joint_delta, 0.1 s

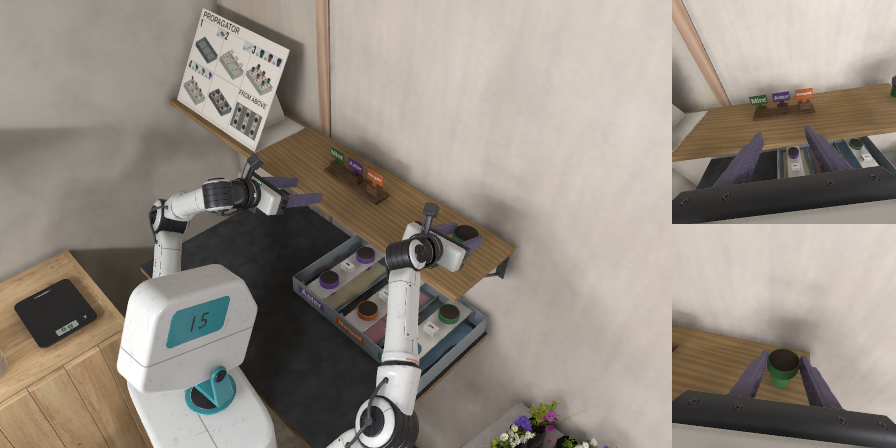R joints 135 17 -100 61 -91 59 38, 685 -65 1299, 89 21 -42, 23 -97 0, 57. L joints 137 50 -72 105 -104 103 56, 478 273 1304, 89 13 -43, 14 -99 0, 76. Torso joints 239. Base. Camera -77 -660 2153, 43 61 -66, 82 -57 -1

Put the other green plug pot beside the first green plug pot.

R533551501601494523550495 L501499500500500501500500
